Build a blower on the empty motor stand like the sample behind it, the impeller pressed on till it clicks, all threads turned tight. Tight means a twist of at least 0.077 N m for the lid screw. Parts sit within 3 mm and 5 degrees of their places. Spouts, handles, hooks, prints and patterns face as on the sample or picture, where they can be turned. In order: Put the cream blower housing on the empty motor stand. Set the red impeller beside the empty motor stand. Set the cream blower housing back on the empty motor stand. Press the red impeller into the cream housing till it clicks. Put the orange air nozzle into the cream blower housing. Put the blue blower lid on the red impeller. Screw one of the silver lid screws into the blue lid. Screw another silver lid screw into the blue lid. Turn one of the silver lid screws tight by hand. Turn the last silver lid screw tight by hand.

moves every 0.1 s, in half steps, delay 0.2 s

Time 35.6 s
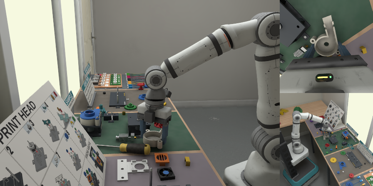C518 R512601437500600500588500453074e598507434

R461448584500470498500
R459462592502470500500
R455470597502472500500
R458474590502474500500
R470498564500480500500
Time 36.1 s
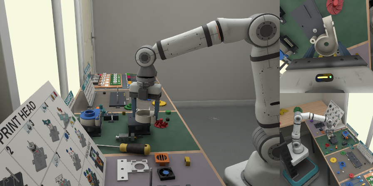C518 R502588457500600500597500477074e591509439

R485522533500486500500
R496524511
R498516502
hold
hold
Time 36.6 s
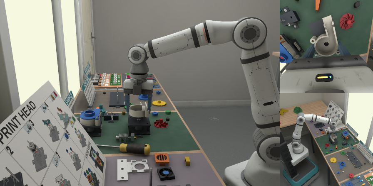C518 R498591466500600500599500488074e586511443

hold
R502500500500498500500
hold
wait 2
R502504498
R501508496500500502500
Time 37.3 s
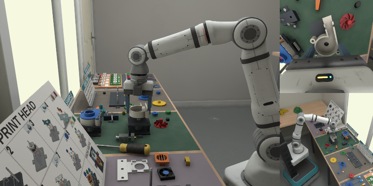C518 R498591466500600500599500489074e586511443

R501512496
R502514498
R502514498
R502514500
R500510500
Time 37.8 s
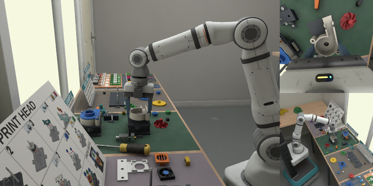C518 R499594466499600500599501489074e586511442

R498508500
R500506500
R500506500
R500506500
R500508500
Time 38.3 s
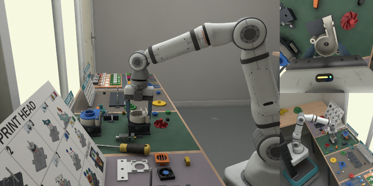C518 R499597466499600500599501489074e585511442

hold
hold
hold
R500502500502500500514
hold
hold
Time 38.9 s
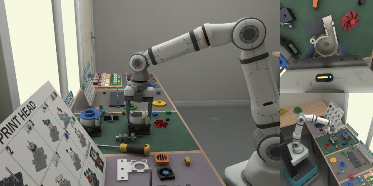C518 R499597466499600500599501489074e585511443

hold
R500498500
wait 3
R500492500
R500480500500502502500
R499458496499514506500
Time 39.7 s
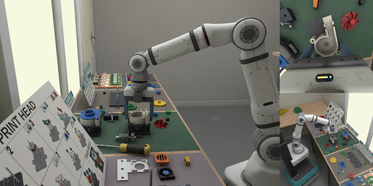C518 R499597466499600501599501489088e585511442

R498442488500532510500
R498450462501550516500
R495472436500564522464
R495488424496570527500
R496496426493572530500
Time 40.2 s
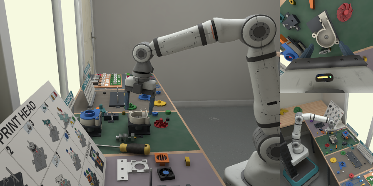C518 R498587459489599503590511458088e594508439

R494498428489572528500
R494498430487570529500
R494498430483570529500
R496498430481568532500
R496508430477568532500
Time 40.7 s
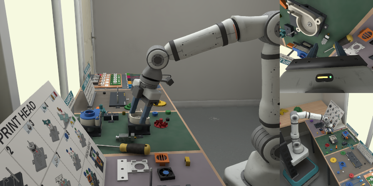C518 R497586440468594508543522413052e605506434

R495522434475566533500
R496538450472560529500
R497548468472552525500
R498540486479536518500
R499524494488520510500
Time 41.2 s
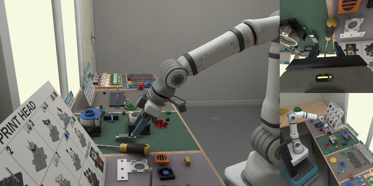C518 R496593426450586512487506401052e610505432

R500510500495510505500
hold
hold
hold
hold
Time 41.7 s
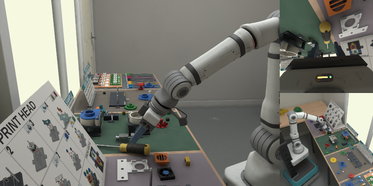C518 R496596426447584513477500403052e609505432

R496506501
R490514502
R484530503
R482540501
R488544500
R496538501
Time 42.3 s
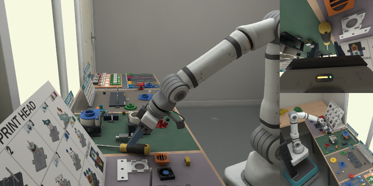C518 R493602426447584513477500403052e604506431

R500524500
R500514500
hold
hold
hold
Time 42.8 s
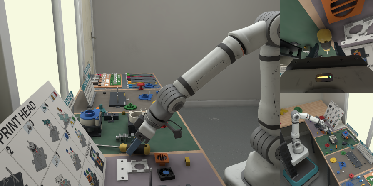C518 R492608426447584513477500403052e600507431

R500498500500500500473
hold
hold
hold
hold
hold
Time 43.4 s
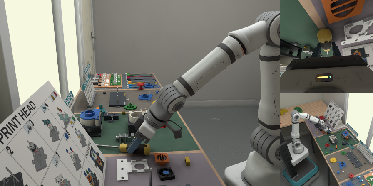C518 R492607426447584513477500403034e600507431

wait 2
R500498500
R500494500500498500500
R500488502500492498500
R501486504500486498500
R501488506500478498500
R502494510500472498500
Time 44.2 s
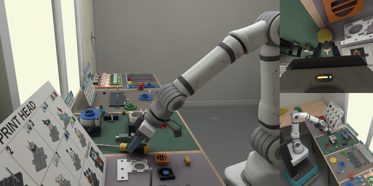C518 R492606426447584511480500402033e601506431

R500496514500468500500
R500498514500468500500
R500500512500468502500
R500504510500468502500
R501510508502474502500
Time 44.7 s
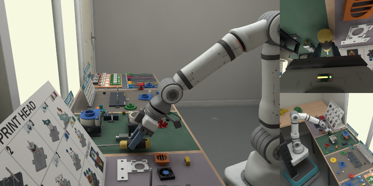C518 R492605429447585497505499400033e603506433

R501514504502484502500
R500512500500492502500
R500506500
hold
hold
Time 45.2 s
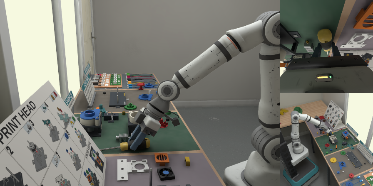C518 R492607430447584488522500402033e601506434

R500502500500500500513
hold
hold
hold
hold
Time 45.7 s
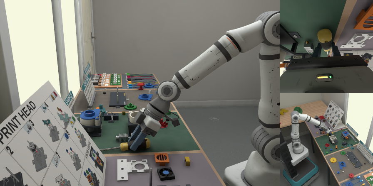C518 R492608430446584488522500402043e601506434

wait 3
R500492500
R500480500
R500454500502500500500
R503430506502502500500
R514414522504506497500
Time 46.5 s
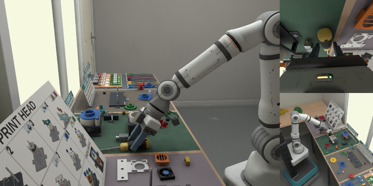C518 R492605430447584488522500402046e603506434

R528416544504512497486
R544440568504520497500
R557470584502524498500
R562490593500526498500
R563498597500528500500
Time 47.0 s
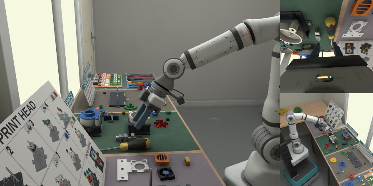C518 R499587440447585496512502401034e618505433

R565502597500530500500
R563502597498532500500
R563502597498532500500
R562508593498530500500
R549524573498524502500
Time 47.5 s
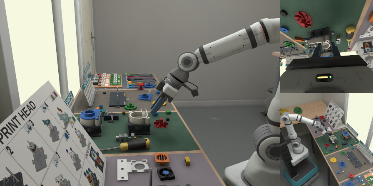C518 R513586462447585507489501401032e627505430

R533540551500518502500
R516538526
R506524511502504500500
R500510502
R500504500
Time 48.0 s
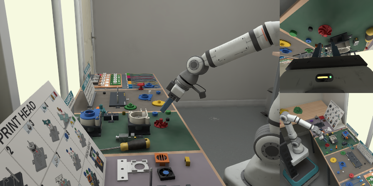C518 R524593478448584515471500404032e628505428

hold
R500500500
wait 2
R496506501
R490516504
R485532505
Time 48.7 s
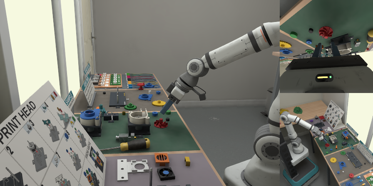C518 R524594479448584516471500404032e628505428

R485542505
R490544502
R496538501500502500500
R500524500
R500512500
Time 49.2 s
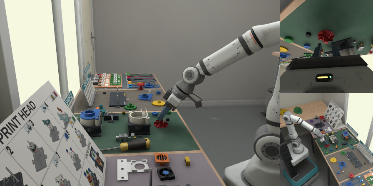C518 R521603479448584516470500405032e621505432

R502504500
hold
R500500500
R500500500500500500468
hold
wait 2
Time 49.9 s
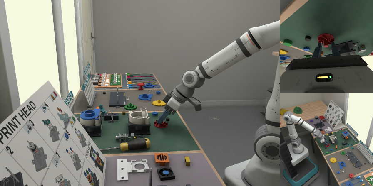C518 R521605479448584516470500405032e620505433

hold
hold
hold
hold
R500494500
R500484500
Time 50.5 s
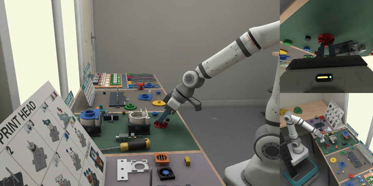C518 R521605479448584516470500405014e620505433

R498460500498500500500
R493436497498502500500
R482416491498502500500
R466412481
R442426469498498500500
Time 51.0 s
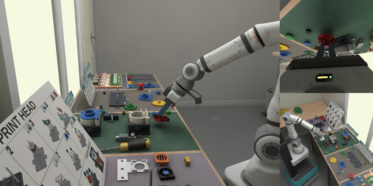C518 R520593479448584516469499405014e625505430

R422450458500494500500
R409474452502492500500
R411488452502492502500
R437510466502494502500
R471526483
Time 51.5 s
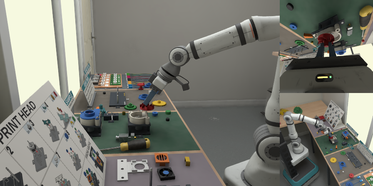C518 R501582468449584515473500404014e617505434

R493526495
R500516500
hold
hold
R500500500
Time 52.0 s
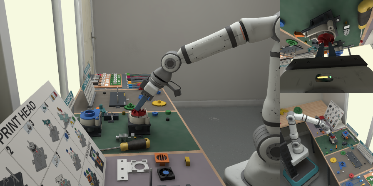C518 R497586466448584514474500403014e612505435

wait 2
R500504502498500500500
R500508502
R500510502
R500510502
R500510502
R500508500
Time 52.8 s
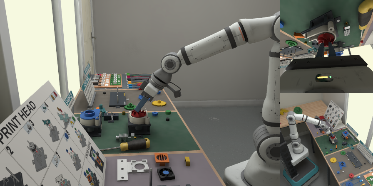C518 R497588466448584514474500403014e612505435

R502506500
R502506500
R500510500
R500512500
R500514500
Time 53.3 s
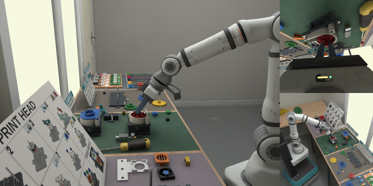C518 R497590467448584514474500403014e611505436

R500512500
hold
hold
hold
R500504500
